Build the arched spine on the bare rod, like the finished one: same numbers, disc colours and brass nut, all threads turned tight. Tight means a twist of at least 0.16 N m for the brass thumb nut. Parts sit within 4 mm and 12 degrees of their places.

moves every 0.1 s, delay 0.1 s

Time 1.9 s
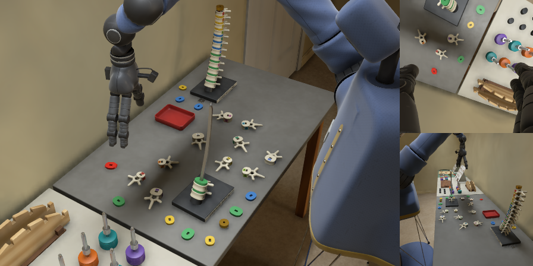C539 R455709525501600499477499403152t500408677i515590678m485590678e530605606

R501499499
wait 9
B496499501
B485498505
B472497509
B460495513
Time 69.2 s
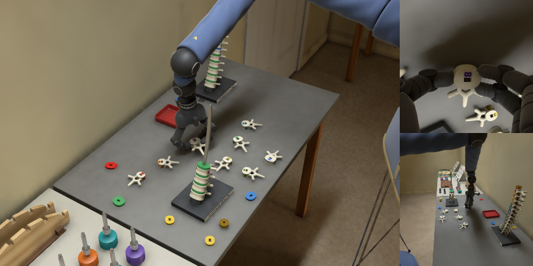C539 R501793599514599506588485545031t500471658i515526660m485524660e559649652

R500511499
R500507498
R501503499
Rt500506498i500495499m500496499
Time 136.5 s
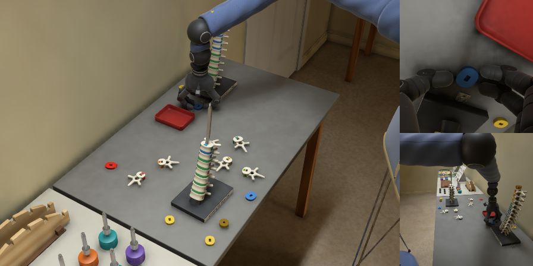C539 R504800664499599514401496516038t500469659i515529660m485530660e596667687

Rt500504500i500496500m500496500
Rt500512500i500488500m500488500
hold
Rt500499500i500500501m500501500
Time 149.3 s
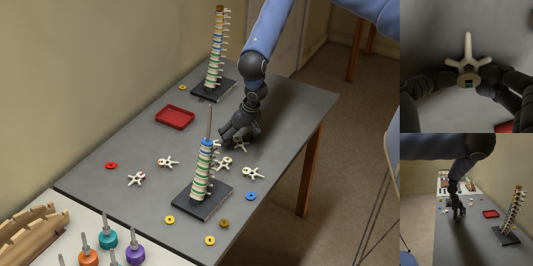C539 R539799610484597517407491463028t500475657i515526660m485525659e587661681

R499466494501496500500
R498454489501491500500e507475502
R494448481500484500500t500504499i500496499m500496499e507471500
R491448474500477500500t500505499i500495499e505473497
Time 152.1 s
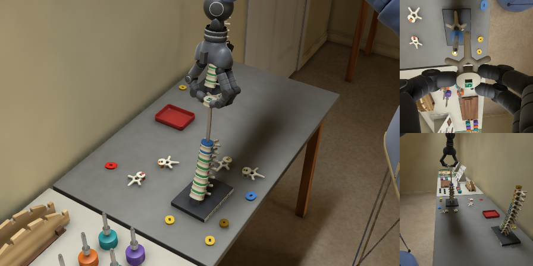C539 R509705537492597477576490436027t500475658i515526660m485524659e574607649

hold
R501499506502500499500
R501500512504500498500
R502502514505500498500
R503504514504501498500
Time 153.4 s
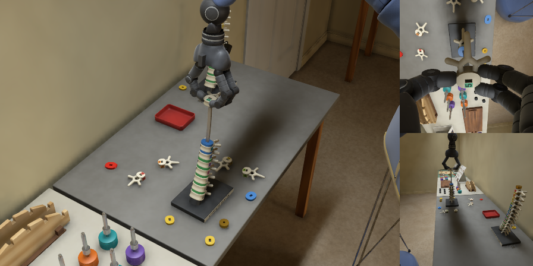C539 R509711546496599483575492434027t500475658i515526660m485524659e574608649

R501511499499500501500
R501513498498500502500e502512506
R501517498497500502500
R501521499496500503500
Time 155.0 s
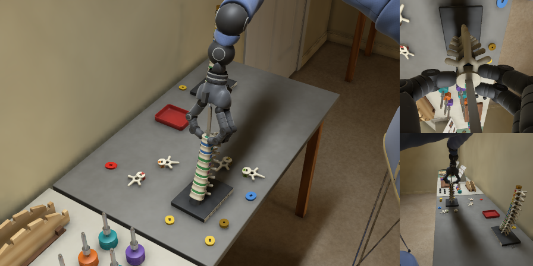C539 R508743544485593466576489436028t500475659i515526660m485525660e574635664

Rt500497500m500503500
hold
Rt500498500i500500499
Rt500498500m500501500
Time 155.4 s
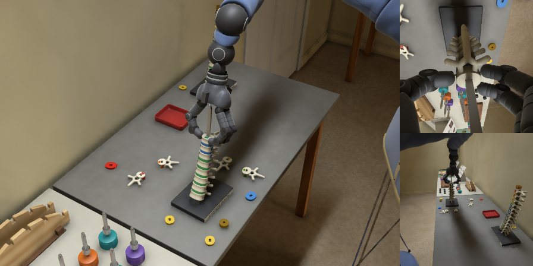C539 R508743543485593466576489436035t500471658i515529660m485528660e574635663

hold
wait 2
R502491502
R506483505500501500500
R518477505501508500500
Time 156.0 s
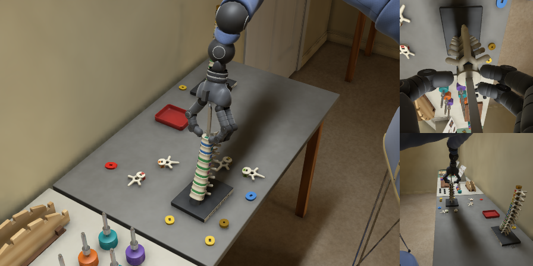C539 R508741544485593466576489436037t500470658i515529660m485529660e574635664

R530477502503516499500t500498500i500502500m500503500
R537491497504523498500
R538508492504529497500t500498500
R534524491504532495500
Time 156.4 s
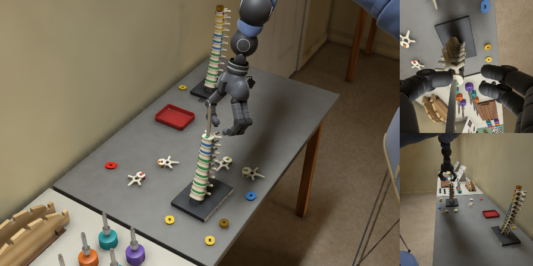C539 R521735545478594475555490417040t500468658i515530660m485531660e578629665

R529535492504533495500
R524541494504532495500
R520541494503530495500e468511466
R517541495502529495500e471516469
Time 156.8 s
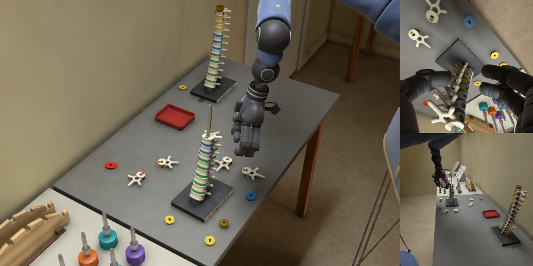C539 R533751542477597491508493401041t500468658i515531660m485532660e565631652

R515540496501528495500e474522473
R514540496500527495500e477527476
R514540496500527495500e480528482
R514541497500526495500e483532485
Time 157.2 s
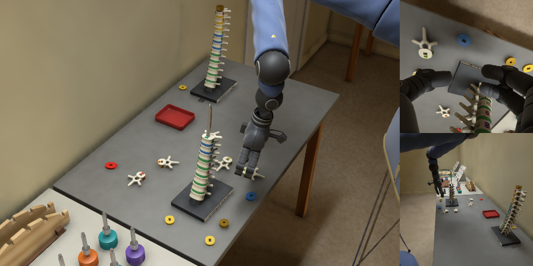C539 R540770541484599501466495406041t500468658i515531660m485532660e553639639

R513540496499526495500e486534488
R512533497499522496500
R509523497499515498500
R505512498499509499500
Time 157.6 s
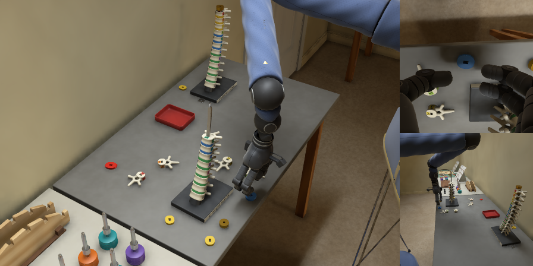C539 R545786540492600505435498424041t500468658i515531660m485532660e546652632

R502503499
hold
hold
hold
hold
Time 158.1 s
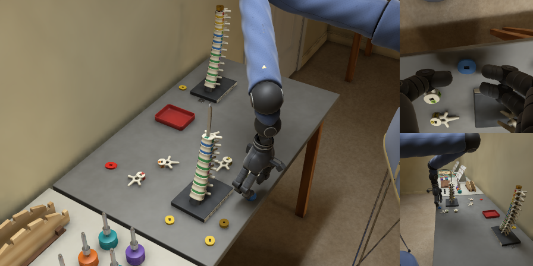C539 R546789540492600504431498428041t500468658i515531660m485532660e545655632

R501507500
R500516500
R499521500
R500521500e498516499
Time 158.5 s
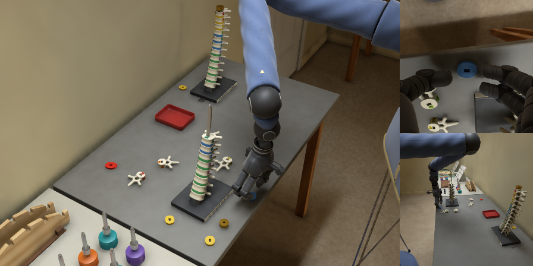C539 R545793540492600504431498428041t500468658i515531660m485532660e545659632

R500516500
R500508500
hold
Ri500500501
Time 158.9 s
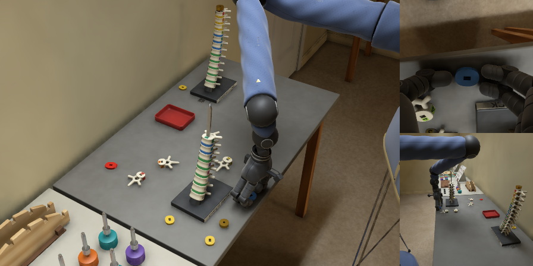C539 R545800540492600504431498428041t500468658i515531659m485532660e544664631

Rt500505500i500497501m500496500
Rt500512500i500489501m500488500
hold
Rt500499500i500500501m500501500
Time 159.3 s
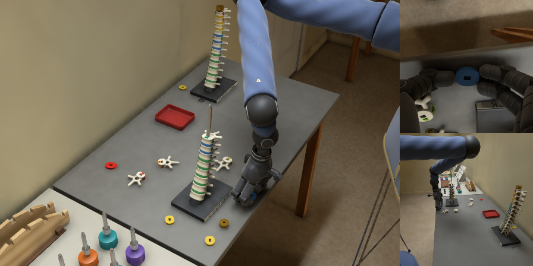C539 R545799540492600504431498428029t500474658i515526660m485526660e544664632

Rt500499498i500500499m500500498
Rt500500498
Rt500503499i500498499m500498499
hold
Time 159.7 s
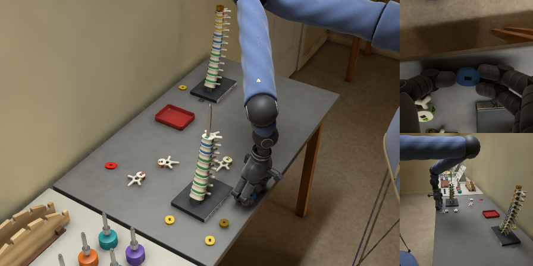C539 R545800540492600504431498428029t500474658i515525659m485525659e544664632

Rm500498500
Ri500498500
Rt500503499m500497499
Ri500497499
Rt500504498i500496499m500496499
R501495499
R501488499500499500500t500505498m500495499
R500475499500498500500i500495498
R498461499500495500500e508471508
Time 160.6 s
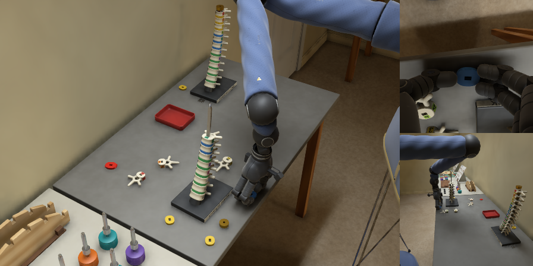C539 R545797540492600504431498427027t500475658i515525660m485525660e544662632

R496451499500490500500e511462509
R494446500501483500500e514460512
R491442500501478500500e517459514
R489442500500475499500e521461518
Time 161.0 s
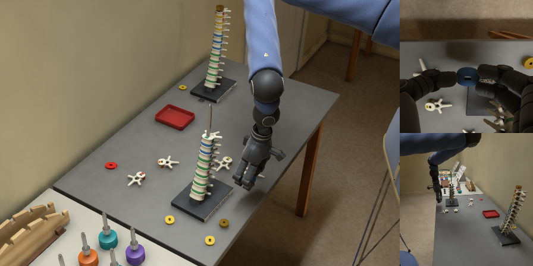C539 R543777541491600503444497417027t500475658i515525660m485525660e549646635

R489441499500474499500e523461519
R489441499500473500500e524464517
R489441499500473500500e524466515
R488441500500474499500e524468513
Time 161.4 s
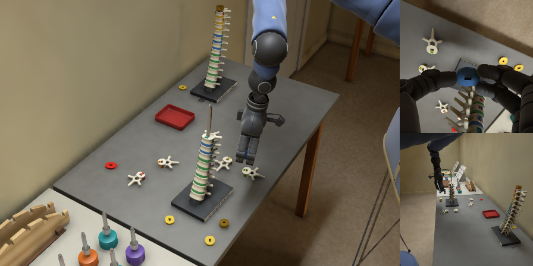C539 R538752541491600498480497402027t500475658i515525660m485525660e559628642

R488441500501474499500e523469512
R488443500501474499500e521472508
R486444499500474499500e520474506
R485447499500473499500e518476503
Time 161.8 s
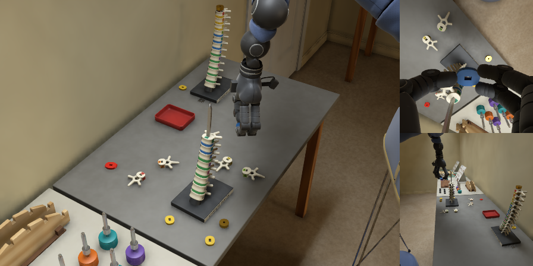C539 R532726541493600495521496402027t500475658i515525660m485525660e569614646

R481451499501472500500e513478498
R475457499501471500500m500494497e510478493
R470473499501473499500e507474485
R464493500500476499500e499482482
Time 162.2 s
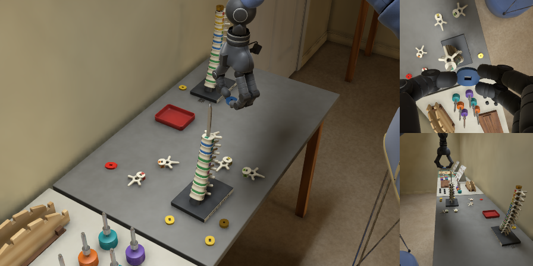C539 R523705542496600492560496420027t500475658i515525660m485525660e575602645

R467504500500481500500e492496486
R477507500500488501500e492504492
R488505500500494501500
R495502500501497501500
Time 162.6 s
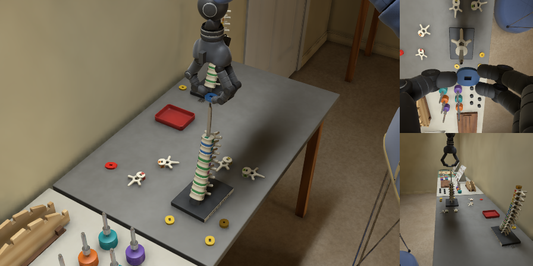C539 R509704542500600491580494440027t500475658i515525660m485525660e573598638

hold
R501499498500500501500
hold
hold
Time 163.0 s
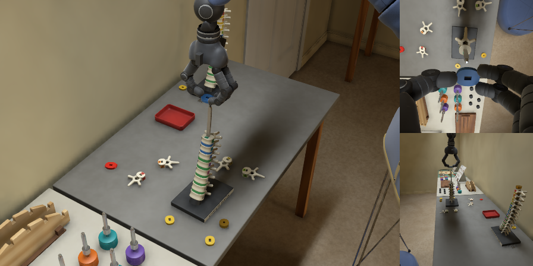C539 R508705543500600491582495443027t500475658i515525660m485525660e573598637

R502501501499500501500
R504502503498500501500
R505503506498500501500
R505504506498500501500
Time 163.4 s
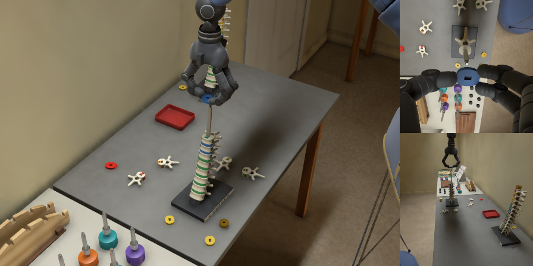C539 R508706543499599490582495443027t500475658i515525660m485525660e574599639

R504505504
R502504501499500500500
R501504499
R501505499
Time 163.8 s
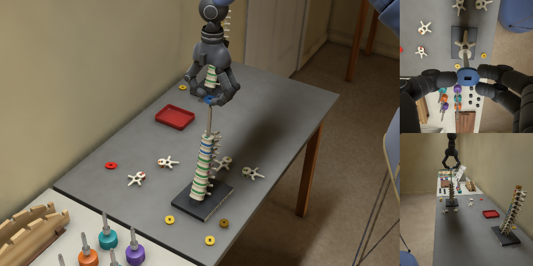C539 R509708546498599487582494443027t500475658i515525660m485525660e575602644

R501505499
R501506499
R501507499
R501509499499500501500
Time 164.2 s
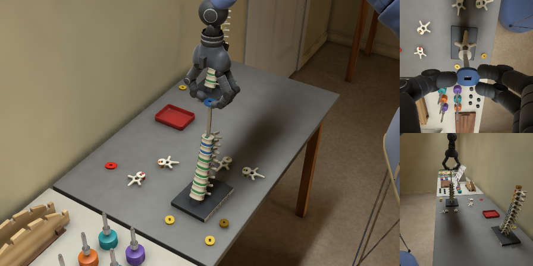C539 R509711546498599487582494443027t500475658i515525660m485525660e574604644

R501511499
R501513499498500502500e499510507
R501519498496500503500e500516514
R501526498494500504500e500525520
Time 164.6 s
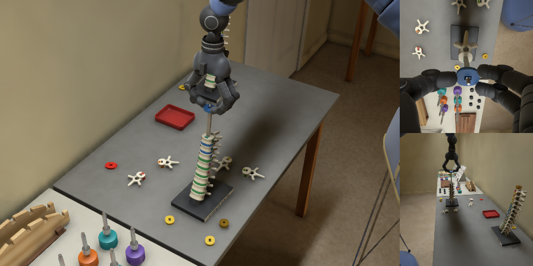C539 R509717546497599485582494443027t500475658i515525660m485525660e573607646

R500532498492500505500e501533525
R499535497491500506500e503537528
R499532497492500506500e503534524
R499526497494500505500
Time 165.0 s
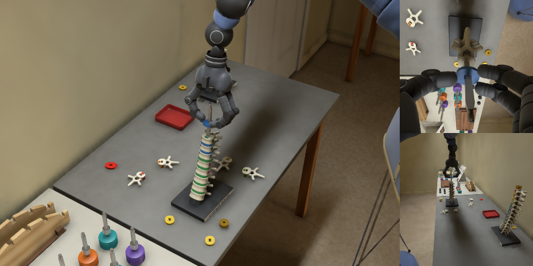C539 R509731545490596475582494443027t500475658i515525660m485524660e574619656

R500516497496500503500
R500508498t500503499i500496499m500496498
Rt500501500i500499500m500499500
Rt500499500i500501500m500501500
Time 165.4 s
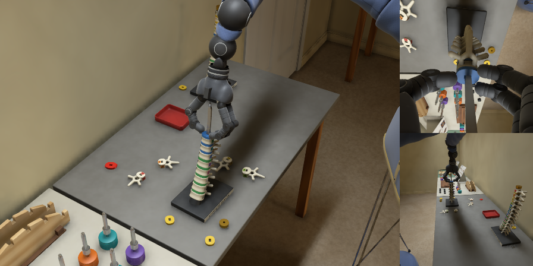C539 R508739544485594469582495444027t500475658i515525660m485524659e574627660

Rt500498500i500502500m500502500
R501500499t500496501i500504500m500504500
Rt500497500
Rt500497500i500502500
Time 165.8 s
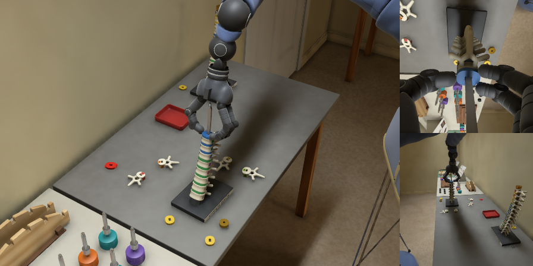C539 R508739544485594469582495444031t500473658i515527660m485526660e574627661

Rt500498500
Rm500501500
hold
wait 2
R502492501
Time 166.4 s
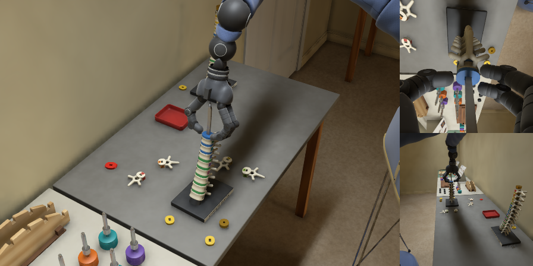C539 R508739544485594469582495444037t500470658i515529660m485529660e574627661

R504485504500501500500
R513483511501506500500
R523489517502512499500t500497500i500502500m500502500e519494516
R533507521502520498500e518501517
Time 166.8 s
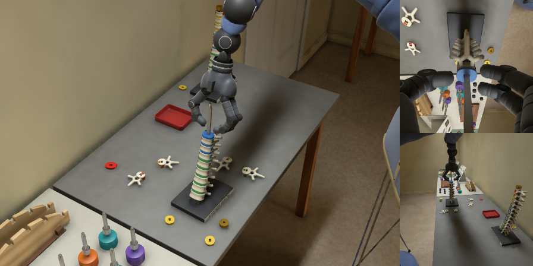C539 R512734548483594471579495438037t500470658i515529660m485529660e578625663

R539525522502526498500i500502500m500502500e512509515
R540533522502528497500e506514511
R539534521502527497500e503512508
R536535519502527497500
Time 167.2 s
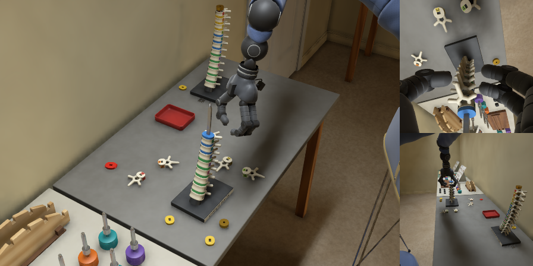C539 R528745558477596481549495413041t500467658i515531660m485531660e584627669

R533535516502527496500
R528538514502527496500
R521539511501526496500e483518491
R513541506501524497500e478520487
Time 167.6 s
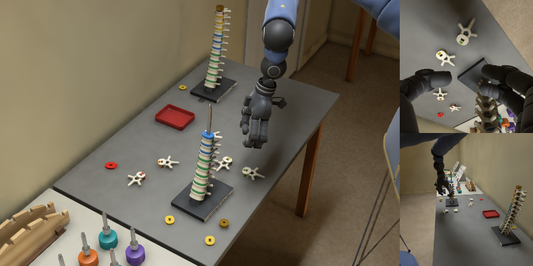C539 R542762566477597493510495401042t500467658i515531660m485531660e580634669

R508540502501522497500e476525486
R503540500500521497500e478527487
R501538499499520498500e481526487
R501529499500515498500
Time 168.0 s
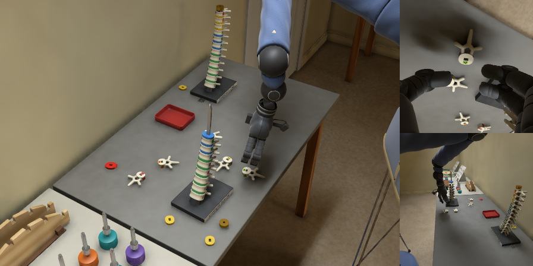C539 R545781567481598500475496403042t500467658i515531660m485531660e570643662

R501518499500509499500
R501508499500504500500
R501502499
hold
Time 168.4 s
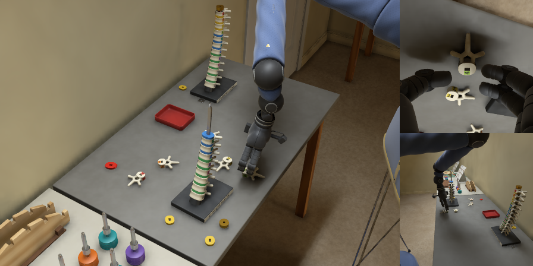C539 R545788567482598503464496407042t500467658i515531660m485531660e564650659

R501499499500500500500
R500499499
R500502499500501500500
R499507500
R498513500500501500500
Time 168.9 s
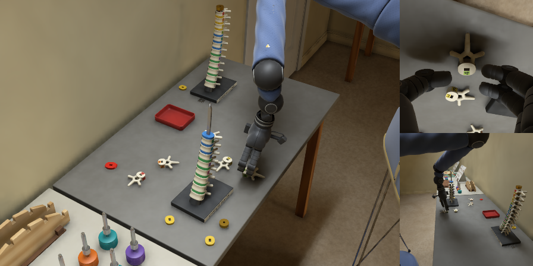C539 R545789567482598502463496407042t500467658i515531660m485531660e564650658

R497517500
R498517499e498513501
R498514499500501501500
R499509499
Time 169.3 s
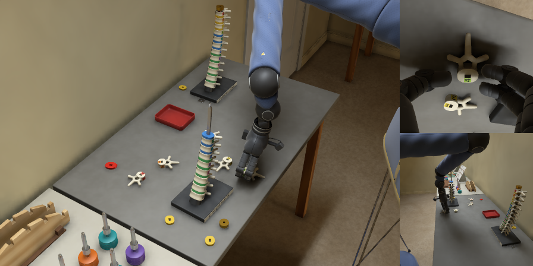C539 R543796568483598503462496408042t500467658i515531660m485531660e563656658

R500506500
hold
hold
hold
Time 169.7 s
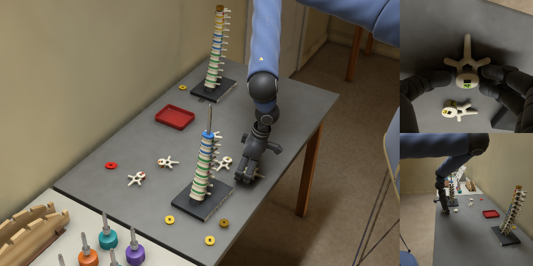C539 R543799568482598503461495408042t500467658i515531659m485531660e562658658

Rt500506501i500496501m500496500
Rt500512501i500489501m500488500
hold
Rt500500499i500500501m500500499
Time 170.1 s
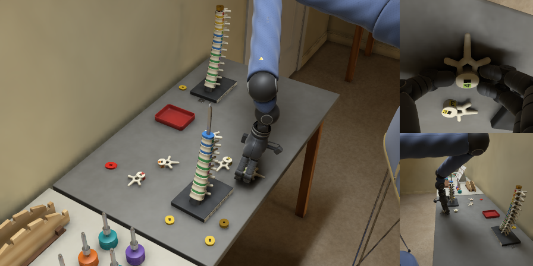C539 R543799568482598502461495408029t500474659i515526660m485525660e562658658

Rt500500498i500500499m500501499
Rt500504496i500498498m500499498
Ri500496498m500496498
Rt500506498i500495499m500495498
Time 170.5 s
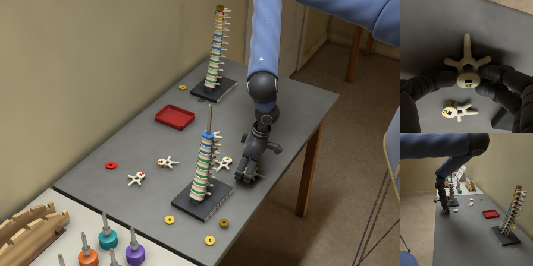C539 R543799568482598502461495408027t500475657i515526659m485524659e562658658

Ri500494499
hold
Rm500496499
R500498499t500505498i500494498
R501491499
R501482499500499500500
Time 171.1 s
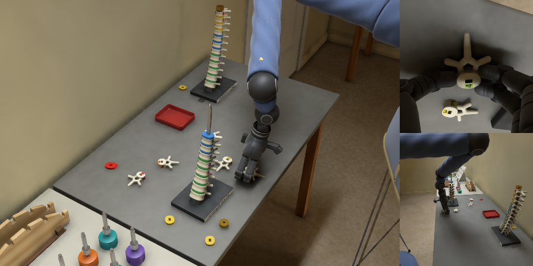C539 R543799568482598503461496408026t500476657i515525659m485523659e562658658

R499468498500497500500
R498456496500495500500e512468506
R495447493500490500500e515462506
R492444490500485499500e517463506
